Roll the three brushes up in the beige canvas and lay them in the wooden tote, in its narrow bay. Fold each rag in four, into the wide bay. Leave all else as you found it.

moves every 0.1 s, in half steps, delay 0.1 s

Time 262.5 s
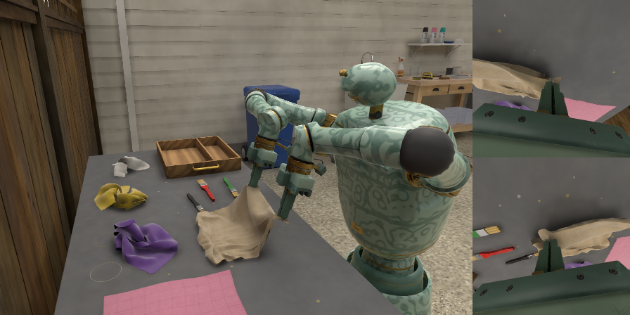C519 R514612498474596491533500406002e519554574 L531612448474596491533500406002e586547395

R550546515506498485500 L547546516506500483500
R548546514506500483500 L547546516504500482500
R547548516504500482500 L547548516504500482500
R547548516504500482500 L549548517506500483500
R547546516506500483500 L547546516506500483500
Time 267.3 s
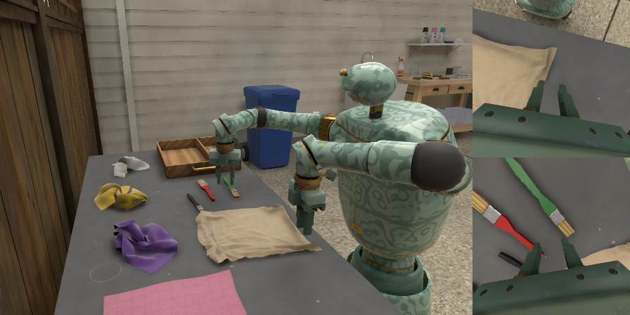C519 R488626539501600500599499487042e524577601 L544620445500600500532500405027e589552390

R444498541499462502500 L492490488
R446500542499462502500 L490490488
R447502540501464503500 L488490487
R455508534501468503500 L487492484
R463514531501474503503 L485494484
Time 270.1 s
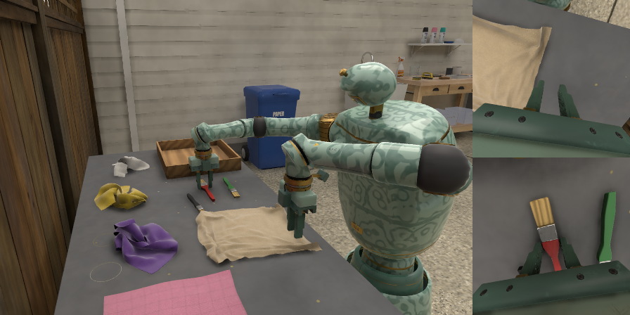C519 R468638554501600500594499535035e524587600 L537617437500600500533500405027e590553388

R501498498500500500495
R502498501500500500495
R502498501
R502498501500500500495 L502498501
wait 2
R500494500
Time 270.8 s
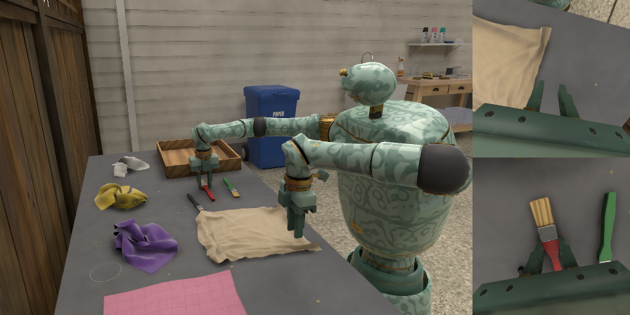C519 R468638554501600500594499535029e523587600 L537617437500600500533500405027e590553388

R501486498499500502500
R501472496
R504464495
R506460485
R509462471
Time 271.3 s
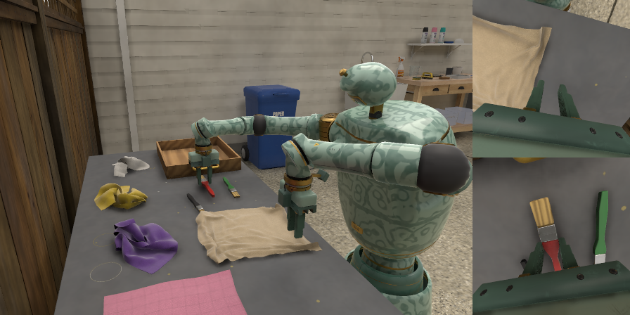C519 R468631552500600500594500535029e523584600 L537617437500600500533500405027e590553388

R511470453
R518482436
R521490422
R522496414
R522496412498502499500
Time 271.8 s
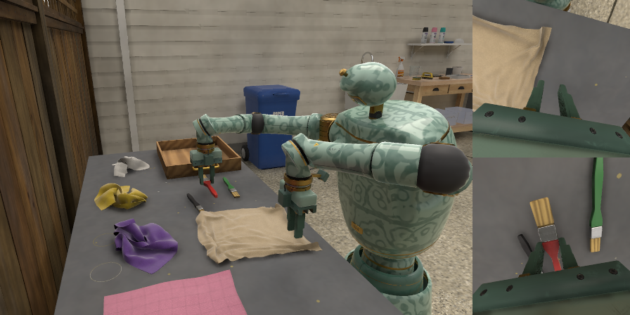C519 R472627538500600500594500535029e520582593 L537617437500600500533500405027e590553388

R522498414
R522498414
R522496412
R524496413
R524496413
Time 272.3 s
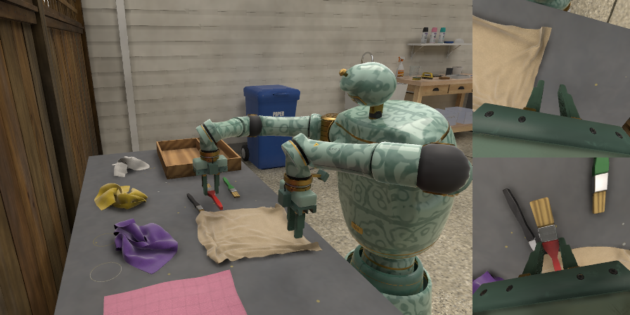C519 R478626515500600500594500534029e515580579 L537617437500600500533500405027e590553388

R522498414499502502500
R522498414
R522498414
R521496416
R522500420
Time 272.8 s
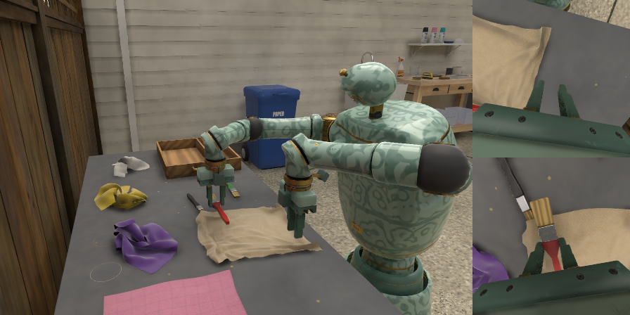C519 R484626493500600500594500534029e514579560 L537617437500600500533500405027e590553388

R521506429
R517516444
R512522457
R508526473
R507526481
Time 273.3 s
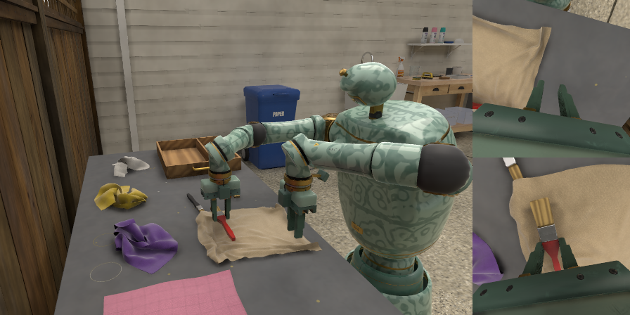C519 R488630477500600500594500534029e516580545 L537617437500600500533500405027e590553388

R506520489
R504512495500502500500
R501506498
hold
R502498501
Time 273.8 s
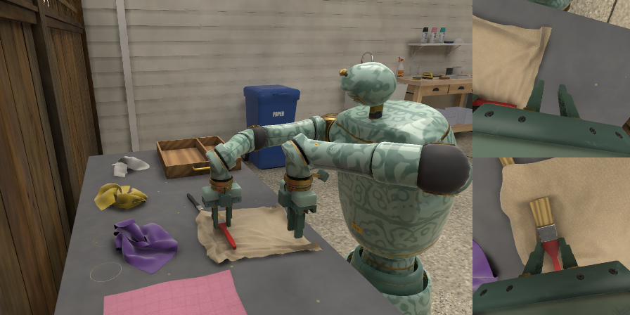C519 R489634475500600500594500533029e516583542 L537617437500600500533500405027e590553388

hold
hold
hold
R500502500
R500506500
R502508501
